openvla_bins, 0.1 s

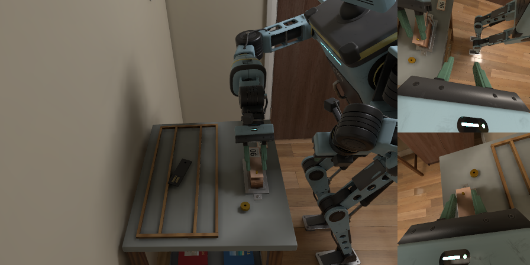R 169 100 947, 5 99 -11, -99 6 9, 35. L 324 59 800, 11 33 94, 99 -3 -11, 46. Base. Camera 754, -9 -78 -62

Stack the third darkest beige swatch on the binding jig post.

128 127 127 130 127 129 59 128 128 128 128 128 128 106 128 128 128
